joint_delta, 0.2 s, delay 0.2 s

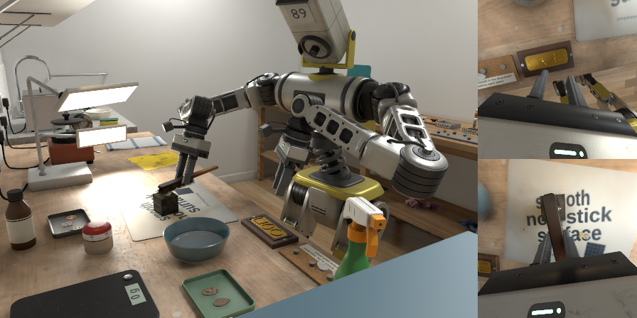R joints 63 46 -64 121 -122 93 57, 444 -160 964, 36 5 -93, 15 -99 0, 24. L joints 66 43 -65 140 -110 99 55, 321 104 988, 24 -16 -96, -56 -83 0, 37. Torso joints 432. Base. Camera 944 734 1324, -59 -75 -29, -79 62 0

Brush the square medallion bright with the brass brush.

R537417495321496470410476 L501499500501500501501500 B500500500
